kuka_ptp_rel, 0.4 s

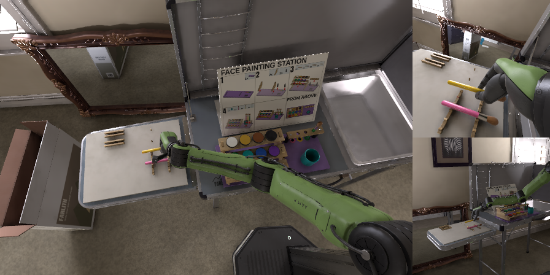R joints 21 37 63 -57 86, 562 -567 812, 39 1 -92, 10 -99 4, 0, tips 15 36 124, 16 57 125, 7 44 64, -10 42 56. Torso joints 717. Base. Camera 374 -209 1691, 0 -41 -91, -100 6 -2

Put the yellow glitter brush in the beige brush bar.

PTP_REL {A1 -0.73, A2 0.49, A3 2.65, A4 -0.67, A5 -4.81}
